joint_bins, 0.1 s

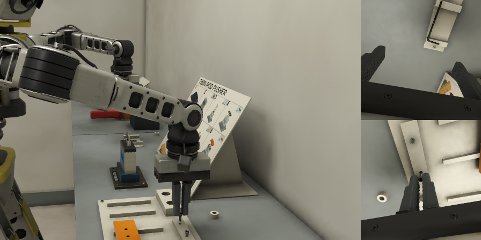R joints 102 70 -120 96 -88 71 -66, 423 -401 48, 0 0 -100, -100 0 0, 7. L joints 105 63 -105 118 -85 85 -36, 383 256 142, 0 0 -100, 100 0 0, 110. Torso joints 434. Base. Camera 193 -1206 436, 26 94 -22, 97 -26 3

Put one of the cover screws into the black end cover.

137 127 128 137 130 136 137 13 128 128 128 128 128 128 128 254 127 128 128 128
